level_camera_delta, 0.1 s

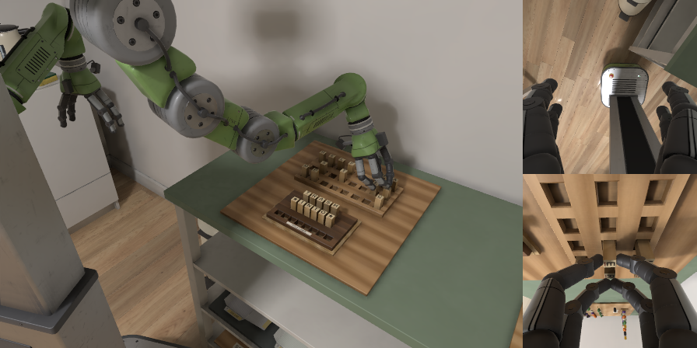R 304 602 793, 38 88 -30, 63 0 78, 13, tips 19 -14 146, 18 15 146, -18 6 147, -18 -6 147. L -461 472 903, 0 100 0, 97 0 -24, 126, tips 18 74 147, 18 -74 147, -18 -74 147, -18 74 147. Base. Camera 665, -1 58 81, 100 2 0

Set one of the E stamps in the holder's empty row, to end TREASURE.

R500493500500500500487t500506498i500492497m500491496r500510496 L500500500500500500500 B500500500
